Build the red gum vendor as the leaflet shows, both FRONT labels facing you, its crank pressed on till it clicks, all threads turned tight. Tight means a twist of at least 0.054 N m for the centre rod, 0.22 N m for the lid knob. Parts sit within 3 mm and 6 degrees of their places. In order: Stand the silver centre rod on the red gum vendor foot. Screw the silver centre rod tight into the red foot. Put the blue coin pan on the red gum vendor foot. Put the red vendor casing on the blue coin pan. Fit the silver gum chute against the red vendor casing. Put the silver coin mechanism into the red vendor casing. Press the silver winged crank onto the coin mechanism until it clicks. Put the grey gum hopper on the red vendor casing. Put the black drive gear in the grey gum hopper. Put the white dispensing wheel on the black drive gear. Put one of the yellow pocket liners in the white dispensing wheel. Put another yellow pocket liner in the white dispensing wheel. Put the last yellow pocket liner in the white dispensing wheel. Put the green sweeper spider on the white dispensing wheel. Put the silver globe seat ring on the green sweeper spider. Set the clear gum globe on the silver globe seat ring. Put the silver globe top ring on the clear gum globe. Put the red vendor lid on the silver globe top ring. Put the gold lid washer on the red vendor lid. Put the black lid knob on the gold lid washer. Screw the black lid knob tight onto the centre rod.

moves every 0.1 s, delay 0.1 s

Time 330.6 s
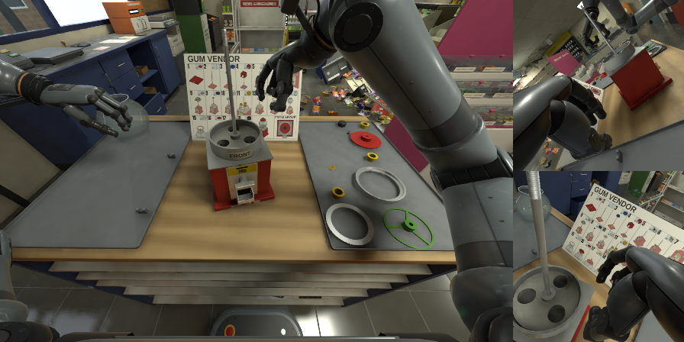C546 R507542344469594485469505595021t517521608i526572609m506544575r487540567e595554300 L411559348540591508410541483023t517473624i525434624m506433624r487460566e384573271 E500546

Rt500498502i500502503
Rt500492510i501511512
Rt499479515i502523515
Rt499472512i502525511
Rt500475505i502520503
Ri501510499
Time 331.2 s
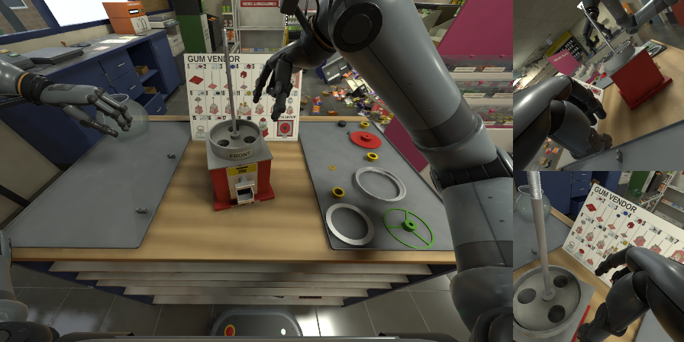C546 R507542344469594485469505595058t516497623i528599625m506544575r487540567e595554300 L411559348540591508410541483023t517473624i525434624m506433624r487460566e384573271 E500546

Rt501494499
hold
hold
R504501503
R508502508501499500500t500504502i500497501
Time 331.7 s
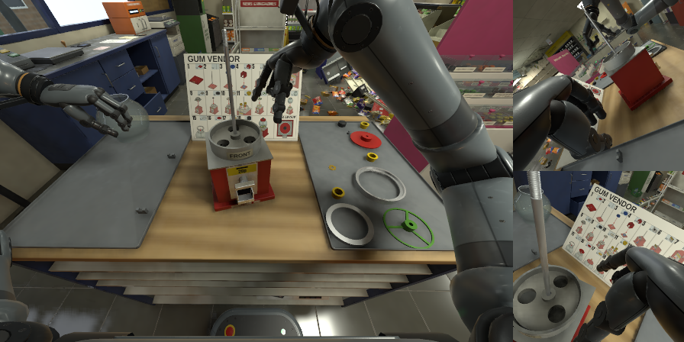C546 R507542344469594485469505595071t517487622i529605624m506544575r487540567e595554300 L411559348540591508410541483023t517473624i525434624m506433624r487460566e384573271 E500546

R516504517503497499500t499510502i499492501
R524507525504496499500t500513501i499489501
R530509531504495499500t500511500i499488500
R534510535505495499500t500511500i499489500
R535512535506496498500t500512500i499489500
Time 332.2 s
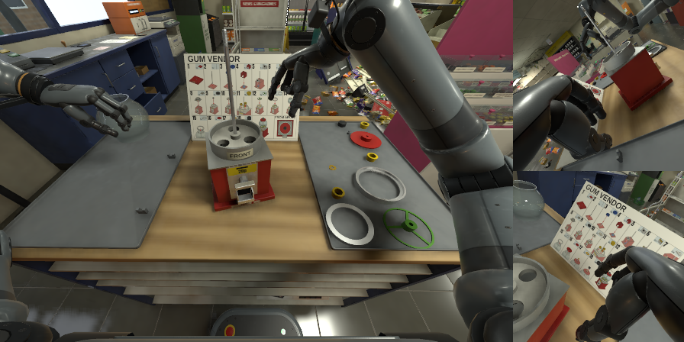C546 R519546357471595489462500593050t517501623i528591625m506544575r487540567e599557297 L411559348540591508410541483023t517473624i525434624m506433624r487460566e384573271 E500546

R536512534507496497500t500514500i499488500
R538512533508496497500t500506500i500494500
R539513532508497496500t500509499i499492499m500500499r500500499
R540514532507497495500t500498500i500498500m500500501r500500501
R541516532507497495500t500501500i500497500r500500501
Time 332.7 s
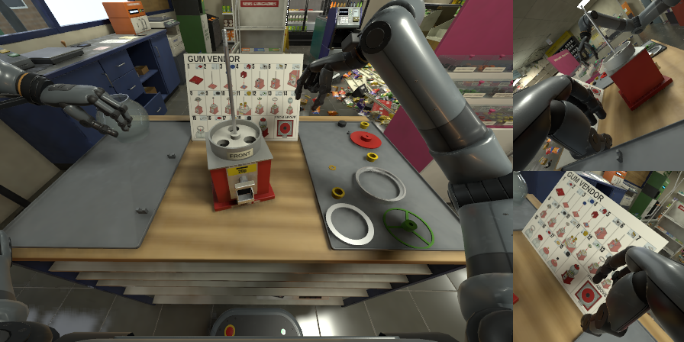C546 R540553376478598500455490589028t517516623i526578625m506544574r487540566e603560293 L411559348540591508410541483023t517473624i525434624m506433624r487460566e384573271 E500546

R540516530508498494500t500504500i499493500m500501500r500500499
R541515528508499494500t501518497i499481496m500500497r500500497
R541515526507499493500t500501500i500499500m500500499r500500499
R542516525507499492500i501507501m500500501r500500501
R543516524507499491500
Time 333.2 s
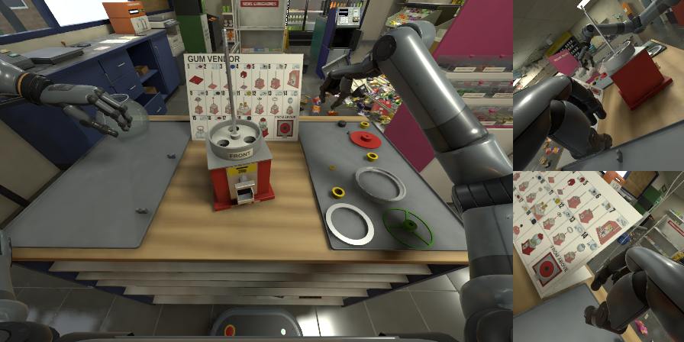C546 R564562392489599513450484585016t517523623i525568624m506544573r487540565e605561292 L411559348540591508410541483023t517473624i525434624m506433624r487460566e384573271 E500546

R544517523507499491500m500500501
R544516522506499491500i500501500
R544517520506500490500
R544517518506500489500
R544517517505500488500
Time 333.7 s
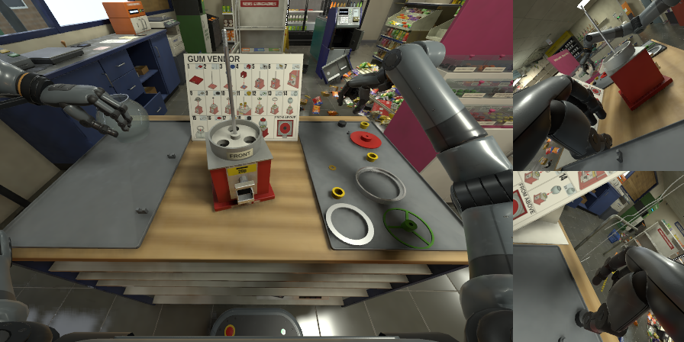C546 R589571405506597524446483582027t517516623i526576625m506544575r487540567e605561292 L411559348540591508410541483023t517473624i525434624m506433624r487460566e384573271 E500546

R545517516504500487500
R544517515504500488500
R539515512503500489500
R534512510503500490500
R523508507502500493500
